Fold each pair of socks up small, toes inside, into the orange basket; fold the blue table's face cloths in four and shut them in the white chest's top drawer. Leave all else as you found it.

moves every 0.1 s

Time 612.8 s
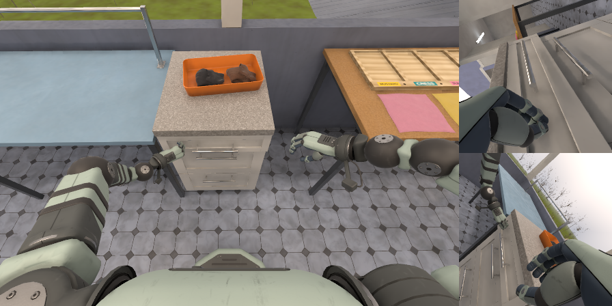C558 R546617326477596518425470559022t513523604i517557605m503557605r490557602e621564252 L440676373501550587404523487000t512463603i518455606m503459605r490461601e415601301 E500557

L500499505
L499499506
L500499506
L500500505
L500500503
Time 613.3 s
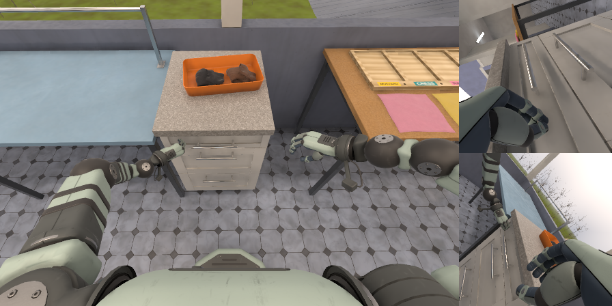C558 R546617326477596518425470559022t513523604i517557605m503557605r490557602e621564252 L440676376501550587404523487000t512463603i518455606m503459605r490458602e416602300 E500557

L500499503
L500499503
L500499503
L500499504
L499499505
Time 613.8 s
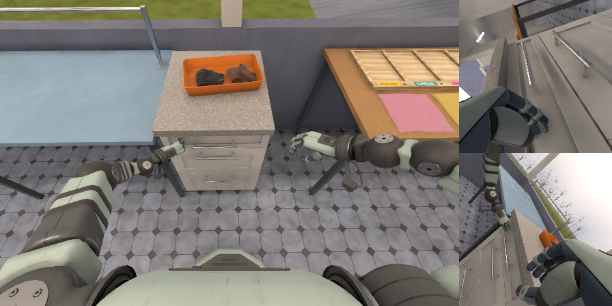C558 R546617326477595518425470559022t513523604i517557605m503557605r490557602e621564252 L441676378501550586404524487000t512463603i518455606m503459605r490459601e417604300 E500557

L498499506
L499500500500500500500
L498500499
hold
hold
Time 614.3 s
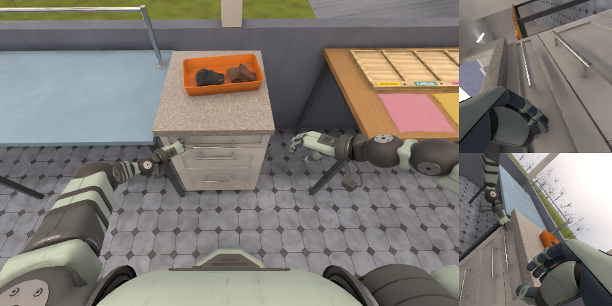C558 R546617326477596518425470559022t513523604i517557605m503557605r490557602e621563252 L441677378501550587404524488000t512463603i518455606m503459605r490460601e417604300 E500557

hold
hold
Rt500498500i500501500m500501500r500502500 L498498492500499500500
Rt500495500i500505500m500505500r500505500 L497497483499499500500t499506502i500495501m500493502r499492503
Rt500491500i500508500m500508500r500508500 L498496478498500500500t499526504i501476503m499474505r498475505
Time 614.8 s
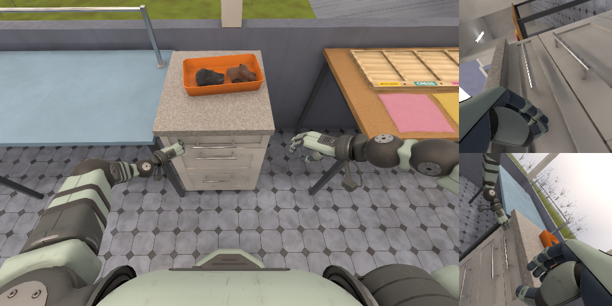C558 R546617326477596518425470559025t513521604i517558605m503558605r490559602e621564252 L440676375500551586404523486000t512463603i518454606m503458605r490457602e416601301 E500557

Rt500489500i500510500m500510500r500510500 L498495476497500500500t499541502i502461500m498459502r499458501
Rt500488500i500511500m500511500r500511500 L498494475496499500500t500541498i500466498m500461499r500465499
Rt500488500i500511500m500511500r500511500 L498493474494499499500i499478496r502479497
Rt500489500i500511500m500511500r500511500 L497489475491498498500t501512497m502489497r501489497
Rt500489500i500511500m500511500r500511500 L497485475489498497500t501504499m501496498
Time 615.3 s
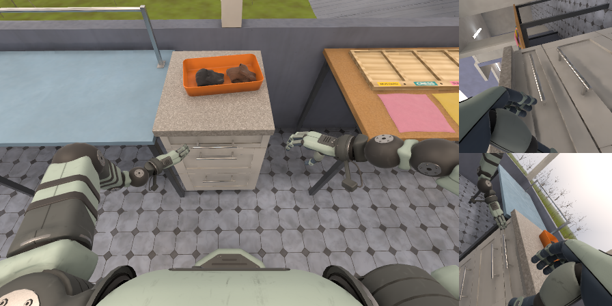C558 R546617326477596518425470559059t513504604i518575605m503575605r490576602e621564252 L439673362499559581404523482081t512510603i518413605m503412606r490414603e413589304 E500557

Rt500489500i500510500m500511500r500511500 L497479475488497496500
Rt500489499i500510499m500511500r500510500 L497476475488497497500
Rr500507500 L496472475487497497500
L496471476487497496500
L496470478487496496500
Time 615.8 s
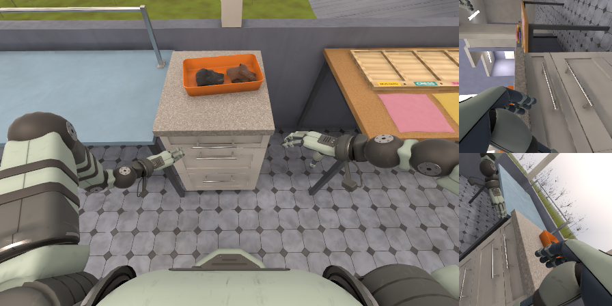C558 R546617326477596518425470559081t513490603i518589604m503589605r490590602e621564252 L437661349499576565407524471081t512511603i518413605m503410605r489410602e410567306 E500557

L497471479487496496500
L497471481487497494500
L496471482488497492500
L496471483488496492500
L496471484489496492500
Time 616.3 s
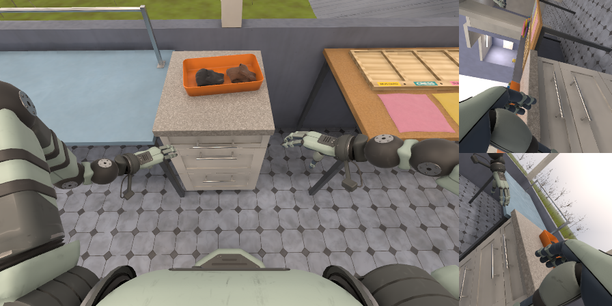C558 R546617326477596518425470559081t513490603i518589604m503589605r490590602e621564252 L436646338505589546413526459081t512511603i518413605m503410605r489410602e410547301 E500557

L496471485489496492500
L496471486489496492500
L497472488490496493500
L497473490491496493500
L497475491491497493500
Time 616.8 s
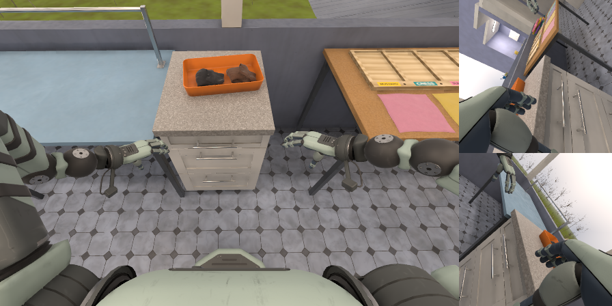C558 R546617326477596518425470559081t513490603i518589604m503589605r490590602e621564252 L435631331515594529420529447081t512511603i518413605m503410605r489410602e411531293 E500557

L497476492492498494500
L498478493493498495500
L499481494494498495500
L499489496496498497500
L499496499
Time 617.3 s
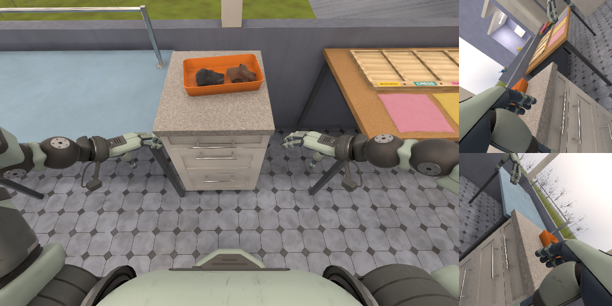C558 R546617326477596518425470559081t513490603i518589604m503589605r490590602e621564252 L434621328523596518425529441081t512511603i518413605m503410605r489410602e412523287 E500557

hold
hold
hold
hold
hold
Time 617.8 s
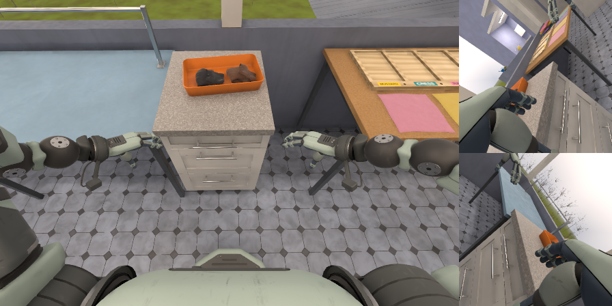C558 R546617326477596518425470559081t513490603i518589604m503589605r490590602e621564252 L434621328523596518425529440081t512511603i518413605m503410605r489410602e413523287 E500557

L499500499
hold
hold
hold
hold
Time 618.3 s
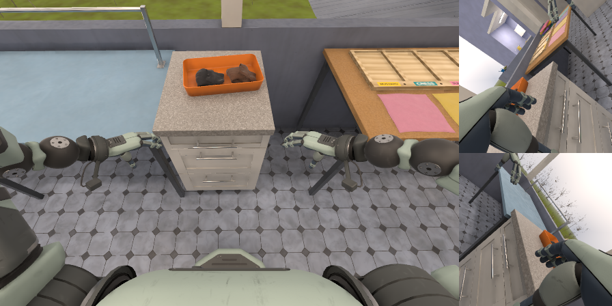C558 R546617326477596518425470559081t513490603i518589604m503589605r490590602e621564252 L434621328523596518425529440081t512511603i518413605m503410605r489410602e412523287 E500557

done
